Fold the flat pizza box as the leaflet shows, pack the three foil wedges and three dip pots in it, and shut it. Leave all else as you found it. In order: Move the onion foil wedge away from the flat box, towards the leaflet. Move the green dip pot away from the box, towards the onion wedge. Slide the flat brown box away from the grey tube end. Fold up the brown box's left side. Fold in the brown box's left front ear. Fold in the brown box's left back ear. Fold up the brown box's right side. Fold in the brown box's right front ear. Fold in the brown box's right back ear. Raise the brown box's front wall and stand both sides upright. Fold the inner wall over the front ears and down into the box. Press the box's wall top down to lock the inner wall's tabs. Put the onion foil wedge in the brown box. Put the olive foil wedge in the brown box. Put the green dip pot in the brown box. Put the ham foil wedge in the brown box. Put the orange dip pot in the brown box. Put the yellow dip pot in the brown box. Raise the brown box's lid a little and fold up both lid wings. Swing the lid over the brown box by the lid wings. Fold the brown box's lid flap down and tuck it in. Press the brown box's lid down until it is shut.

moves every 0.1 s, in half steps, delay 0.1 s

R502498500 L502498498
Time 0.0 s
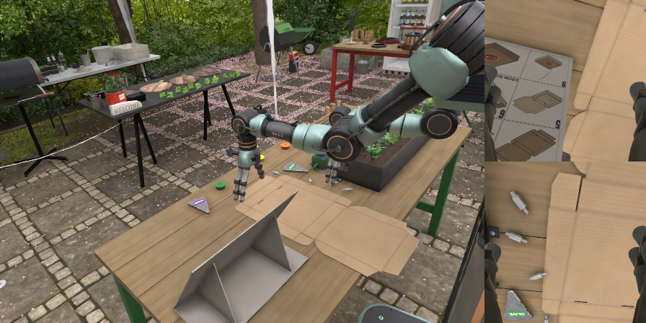C529 R584674533500600500446500416126t500425646i512574647m488574647e651608491 L497652483500600500554500584126t500575645i512426647m488426647e561590435

R504484506500504502500 L510482492504510504500
R511462518500508508500 L523460483508526508500
R517450525500510510500 L535446474510536510500
R517444529500512510500 L541438470512540509500
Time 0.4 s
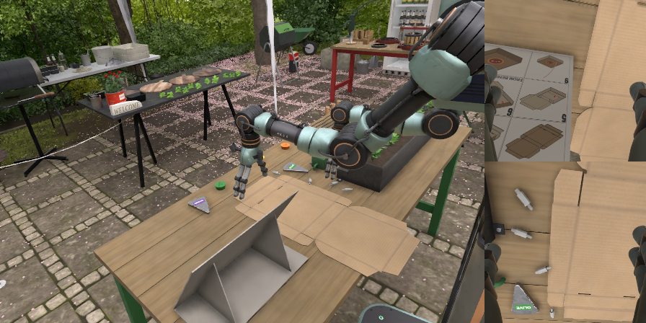C529 R585669536497600500443498418126t500425646i512574647m488574647e653609491 L500647481497600504564499576126t500575645i512426647m488426647e566594433

R518434535501516512500 L546436464515546511500
R520424541501518514500 L550432456515552515500
R522414547499518516500 L562438445511558520500
R522408551499520518500 L571450433505562524500
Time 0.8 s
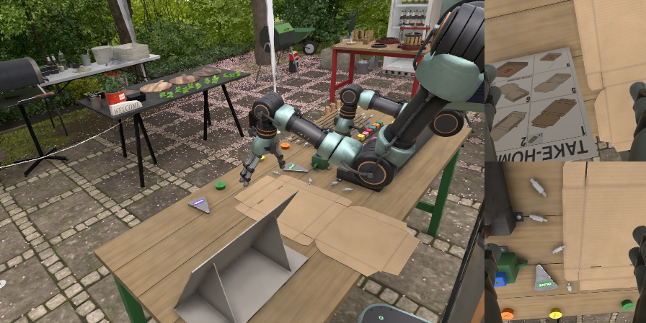C529 R588656543488599502435494425126t500425646i512574647m488574647e661610499 L509634474491598516585499553126t500575645i512426647m488426647e577603424

R524404553499522518500 L581468422499562526500
R526404551497522518500 L588484414493560528500
R524408549497520518500 L586496414491554528500
R522416545497518516500 L579500419491550528500
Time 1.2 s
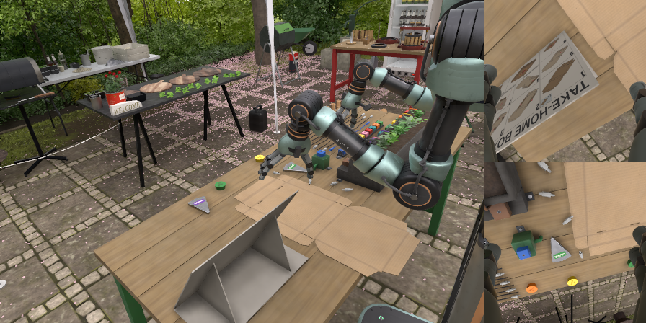C529 R594633555474597504424482437126t500425646i512574647m488574647e675606521 L527627456480595524598520505126t500575645i512426647m488426647e596609409

R516432535497514514500 L563500433493540522500
R507464516 L532498465496520510500
R500490502498502502500 L506500490498506502500
hold
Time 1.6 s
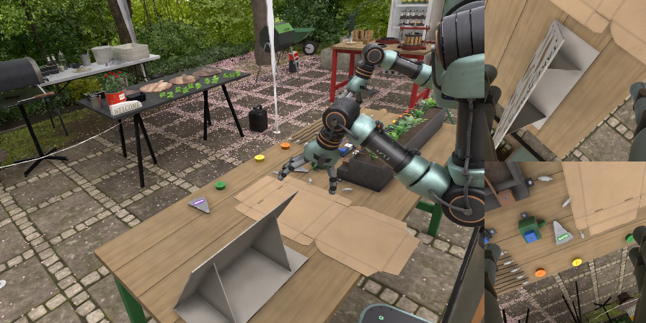C529 R597622561467594505421475444126t500425646i512574647m488574647e688593542 L538626444472593526593533481126t500575645i512426647m488426647e613608391

hold
hold
L504498496
R508496494 L506496494
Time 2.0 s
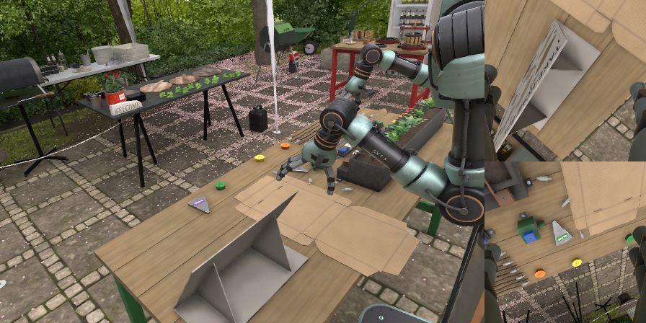C529 R596622562467594504421475444126t500425646i512574647m488574647e688593542 L537627445473593525593532481126t500575645i512426647m488426647e613608392

L506496494
hold
R500498498
hold
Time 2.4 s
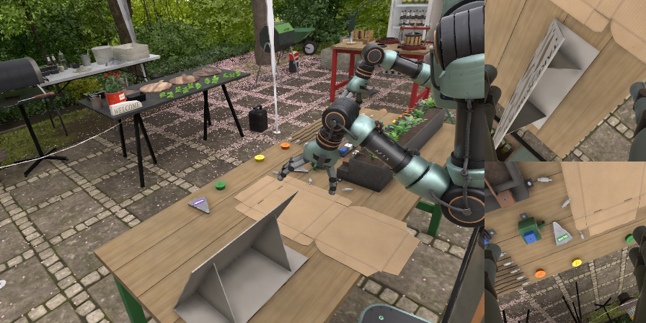C529 R597622561467594504421475444126t500425646i512574647m488574647e689593542 L538626444473593525593532481126t500575645i512426647m488426647e613608391

Rt500501500i500499500m500499500
R500496504498514498500t500509500i500491500m500491500 L492496494496520504500
R495494516492534494500t500512500i500488500m500488500 L475492487488550511500
R489494523490546492500t500511500i500489500m500489500 L461492480483568515500
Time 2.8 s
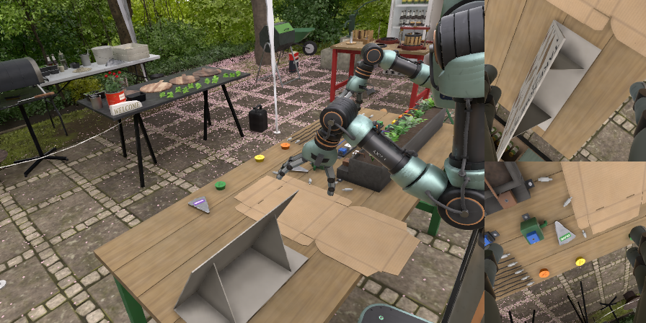C529 R597622563468595505417475451121t500430646i512569647m488569647e688593542 L536626444473593526589534470126t500575645i512426647m488426647e611608389

R487494523490550492500t500508499i500490499m500490499 L457492478483574515500
R489494523490550494500t500507500i500496500m500496500 L457490478483576517500
R491494524490550494500t500506500i500496500m500496500 L461490482485572517500
R495494526492550494500t500499501i500497500m500497500 L465488481485574517500
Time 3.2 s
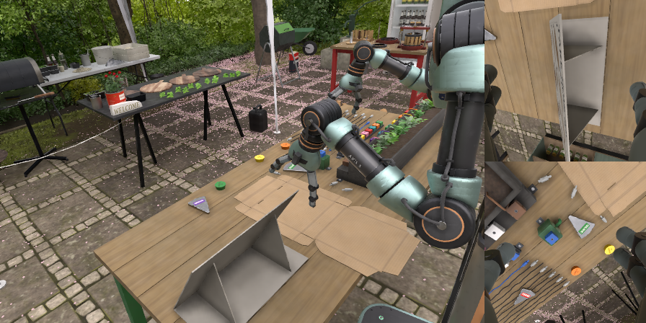C529 R594621568475597507404476487099t500441646i512558647m488558647e679597541 L527624440477593527554536424126t500575645i512426647m488426647e591605372

R495494526492550494500t500509502i500488501m500488501 L463488482485574517500
R491494524494550494500t500501500i500498500m500498500 L461488482485574517500
R489494524494552494500t500511500i500492500m500492500 L461490482485576517500
R493494518496538496500t500498498i500504499m500504499 L469492485491556514500
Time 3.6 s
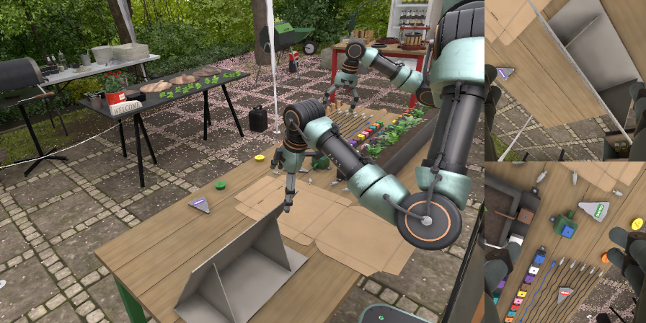C529 R592620574483598509405481526088t500446647i512551647m488551647e669598541 L518622436481594528501529404126t500575645i512426647m488426647e576596361

R498496508498516498500 L488496493496526506500
Rt500495499
Ri500503500m500503500 L506496500
hold
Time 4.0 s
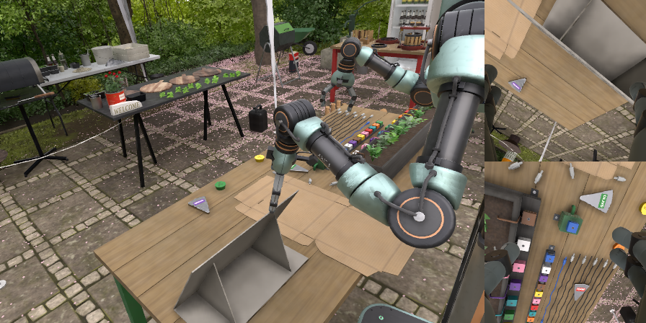C529 R591619576485598510409483537092t500444645i512554646m488554646e665598542 L515622435482594529481526405126t500575645i512426647m488426647e571592358

hold
hold
R498498500 L498500500
R500498502
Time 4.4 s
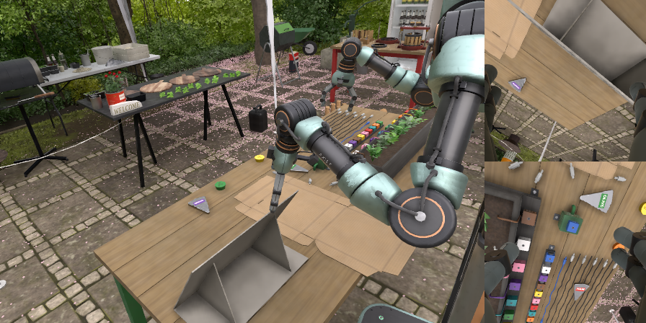C529 R591619576485598510409483537094t500444646i512555647m488555647e665598541 L515622435482594529482526405126t500575645i512426647m488426647e571592358

hold
hold
L504498498
hold
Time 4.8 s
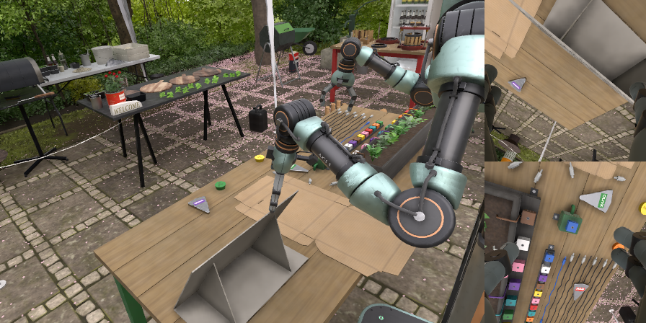C529 R591619576485598510409483537094t500444646i512555647m488555647e665598542 L515622435482594529482526405126t500575645i512426647m488426647e571593359

B499502498
B496505495
B493509492
B491513489
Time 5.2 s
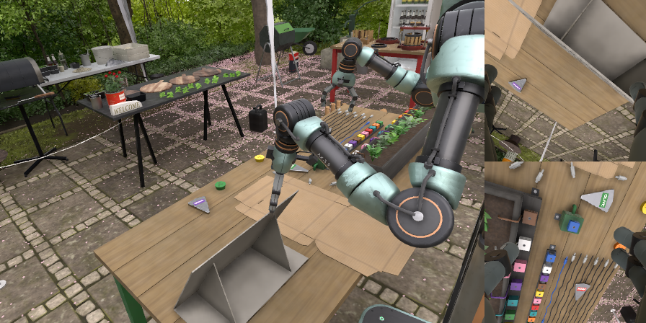C529 R593620576486598510409483538094t500444646i512555647m488555647e665598540 L515622436482594529481525405126t500575645i512426647m488426647e571593358

B489517485
B486520482
B483524479
B481527476
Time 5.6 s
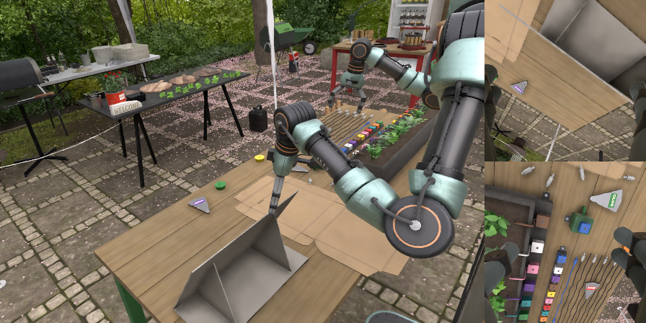C529 R600620568486598510411483542094t500444646i512555647m488555647e670598531 L515622432484594530476526406126t500575645i512426647m488426647e568592352

B480529474
B478533470
B476536468
B473540464
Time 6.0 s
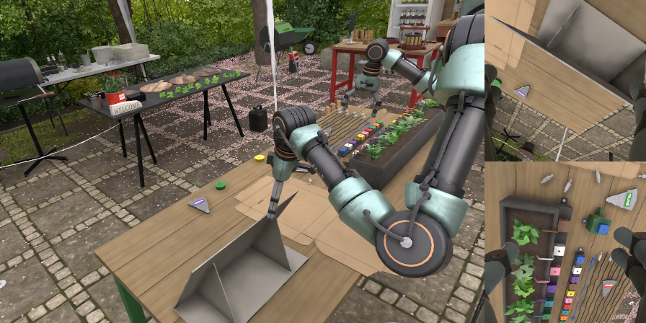C529 R611619556487598512415483550094t500444646i512555647m488555647e677598513 L515622427486594531468526409126t500575645i512426647m488426647e561593344

B471543462
B470546460
B468548458
B468549457
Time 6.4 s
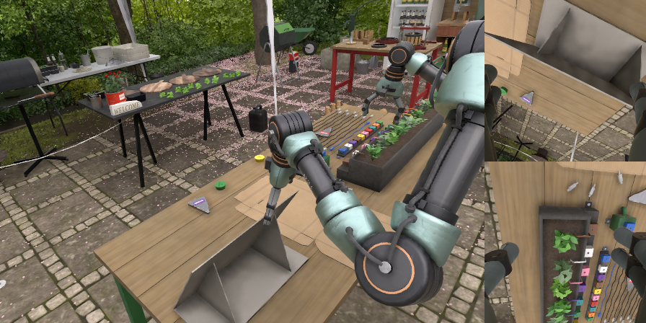C529 R625620536488598513422483559094t500444646i512555647m488555647e686598487 L515622419490594532458525413126t500575645i512426647m488426647e550593332

B466552454
B465554452
R498498496 B464555451
B463557450
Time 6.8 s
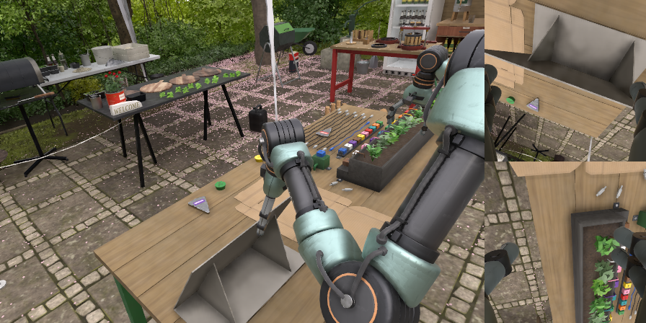C529 R638619510490598515431483570094t500444646i512555647m488555647e691598454 L512622410495594534446526420126t500575645i512426647m488426647e536593319

B461560448
B461559448
B461561446
B460563445
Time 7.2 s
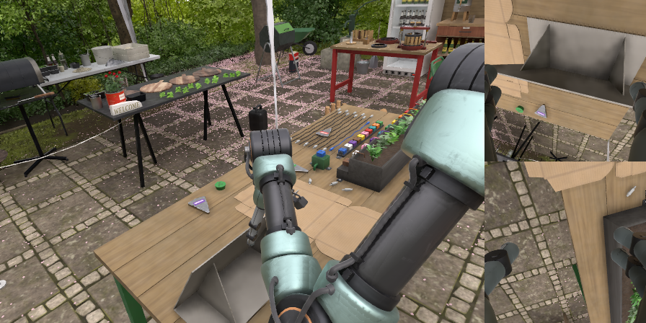C529 R648619479493598516443483580094t500444646i512555647m488555647e692598416 L509622401500594534434526430126t500575645i512426647m488426647e517593307

B460562445
B459563444
B459563445
B460562445
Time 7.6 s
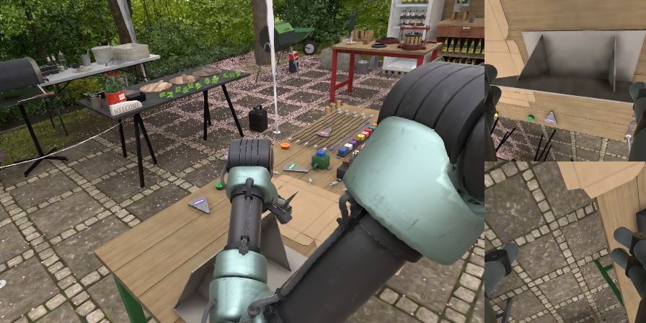C529 R654620446495598517457483589094t500444646i512555647m488555647e686598376 L503622392506594533423526442126t500575645i512426647m488426647e496593299

B460562445
B460562445
B460562446
B462560448
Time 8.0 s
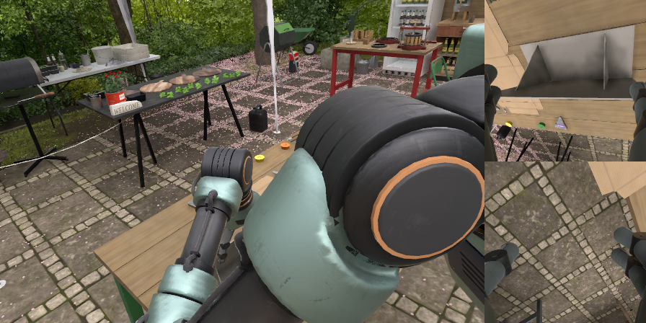C529 R654620412498598517473483595094t500444646i512555647m488555647e673598337 L496622384511594532414526456126t500575645i512426647m488426647e473593293

B462558449
B463557449
B464555451
B465554453
